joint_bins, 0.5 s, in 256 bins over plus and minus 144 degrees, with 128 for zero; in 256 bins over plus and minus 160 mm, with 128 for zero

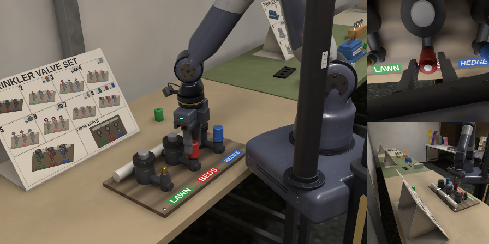R joints -60 31 114 0 35 -157, 226 290 86, 0 0 -100, 61 -80 0, 37. Torso joints 541. Base. Camera -670 701 646, 82 -36 -44, -42 -91 -5

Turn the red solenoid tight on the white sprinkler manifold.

128 128 128 128 128 128 49 128 128 128 128
